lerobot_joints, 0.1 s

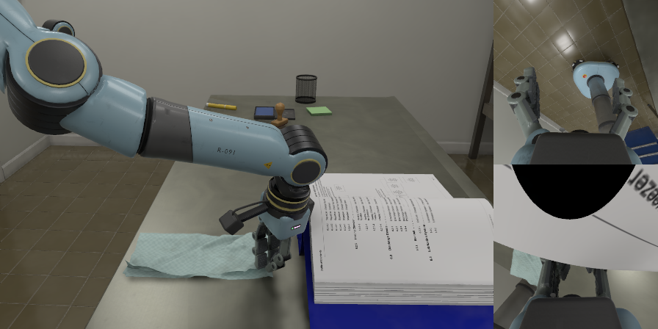R joints 17 43 43 59 -77 -18, 384 -589 23, 9 26 -96, -29 -92 -28, 0. L joints 23 0 79 0 -102 0, 500 241 93, 0 0 -100, 0 -100 0, 104. Torso joints 687. Camera -109 -965 478, 69 60 -40, 65 -76 0
{"right_j1.pos": 17.3, "right_j2.pos": 43.3, "right_j3.pos": 43.2, "right_j4.pos": 59.4, "right_j5.pos": -76.6, "right_j6.pos": -18.2, "right_grip.pos": 0, "left_j1.pos": 23.4, "left_j2.pos": -0.1, "left_j3.pos": 78.5, "left_j4.pos": -0.1, "left_j5.pos": -101.9, "left_j6.pos": 0.0, "left_grip.pos": 100, "t1.pos": 687.0}

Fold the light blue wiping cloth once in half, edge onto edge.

{"right_j1.pos": 17.9, "right_j2.pos": 43.1, "right_j3.pos": 41.5, "right_j4.pos": 59.2, "right_j5.pos": -76.0, "right_j6.pos": -19.4, "right_grip.pos": 0, "left_j1.pos": 23.4, "left_j2.pos": -0.1, "left_j3.pos": 78.5, "left_j4.pos": -0.1, "left_j5.pos": -101.9, "left_j6.pos": 0.0, "left_grip.pos": 100, "t1.pos": 687.0}
